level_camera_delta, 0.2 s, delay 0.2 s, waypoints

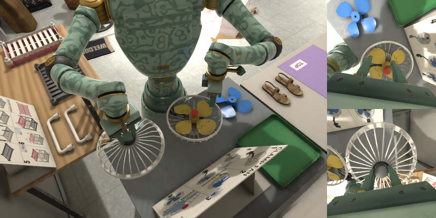R -163 628 367, 0 100 0, -79 0 -61, 36. L 146 664 550, 1 100 1, -16 1 -99, 52. Base. Camera 875, -5 79 61, 100 7 0

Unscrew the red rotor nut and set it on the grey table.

R500500500500500501490 L439512479500526501501 B500500500
